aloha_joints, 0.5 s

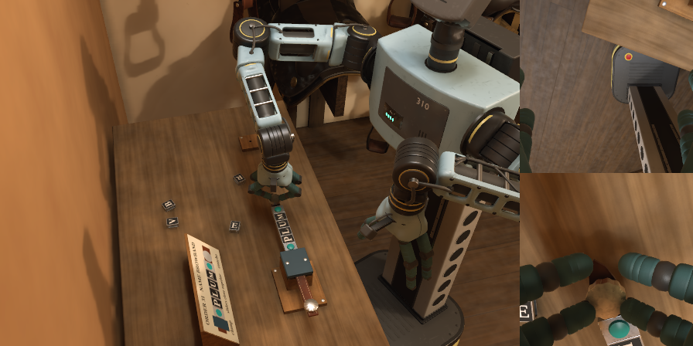R joints 98 37 -108 112 -85 86 111, 391 -138 67, -12 -16 -98, -79 62 0, 14, tips 19 -15 109, 19 15 109, -19 17 110, -19 -15 107. L joints 134 63 -111 114 115 -99 139, 400 262 269, 0 0 -100, 0 -100 0, 112, tips 19 66 131, 19 -66 131, -19 -66 131, -19 66 131. Torso joints 706. Base. Camera 924 654 1071, -38 -61 -70, -84 54 -1
[2.342, 1.106, -1.944, 1.991, 2.005, -1.734, 2.429, 1.00, 0.019, 0.066, 0.131, 0.019, -0.066, 0.131, -0.019, -0.066, 0.131, -0.019, 0.066, 0.131, 1.716, 0.646, -1.885, 1.950, -1.476, 1.501, 1.937, 0.13, 0.019, -0.015, 0.109, 0.019, 0.015, 0.109, -0.019, 0.017, 0.110, -0.019, -0.015, 0.107, 0.706, 0.000, 0.000, 0.000]

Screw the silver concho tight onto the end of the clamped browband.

[2.346, 1.105, -1.941, 1.988, 2.010, -1.740, 2.428, 1.00, 0.019, 0.066, 0.131, 0.019, -0.066, 0.131, -0.019, -0.066, 0.131, -0.019, 0.066, 0.131, 1.689, 0.718, -1.859, 1.944, -1.352, 1.383, 2.904, 0.13, 0.019, -0.016, 0.109, 0.019, 0.015, 0.109, -0.019, 0.013, 0.107, -0.019, -0.016, 0.112, 0.704, 0.000, 0.000, 0.000]
